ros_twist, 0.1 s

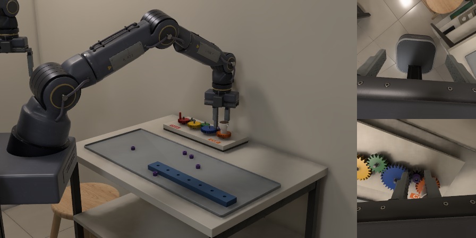R 392 -688 58, 0 1 -100, -42 -91 0, 27. L 445 27 242, 0 0 -100, 0 -100 0, 110. Base. Camera -1173 -499 615, 95 -2 -32, -3 -100 -1

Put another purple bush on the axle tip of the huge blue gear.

right_twist: {linear: {x: 0.001, y: -0.002, z: 0.030}, angular: {x: 0.00, y: 0.00, z: 0.00}}
right_gripper: {position: 0.027}
left_twist: {linear: {x: 0.000, y: 0.000, z: 0.000}, angular: {x: 0.00, y: 0.00, z: 0.00}}
left_gripper: {position: 0.110}
cmd_vel: {linear: {x: 0.000, y: 0.000}, angular: {z: 0.00}}
